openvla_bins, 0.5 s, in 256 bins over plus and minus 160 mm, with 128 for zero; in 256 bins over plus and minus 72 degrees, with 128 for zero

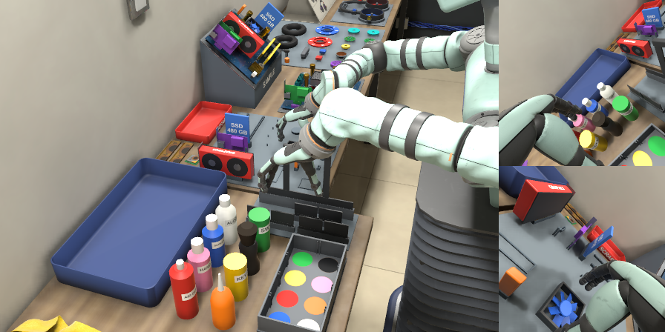R 124 -72 1462, 4 81 59, -91 -22 36, 66, tips 13 0 105, 17 79 106, 3 79 105. L 78 41 979, 9 82 57, 94 12 -33, 81, tips 13 10 103, 18 -89 104, 3 -90 105. Base. Camera 841, -4 -81 -58

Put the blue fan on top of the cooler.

128 140 137 127 128 128 209 128 129 128 128 128 128 128 127 128 128 128 128 128 128 128 255 128 128 128 128 128 128 128 128 128 128 128 128
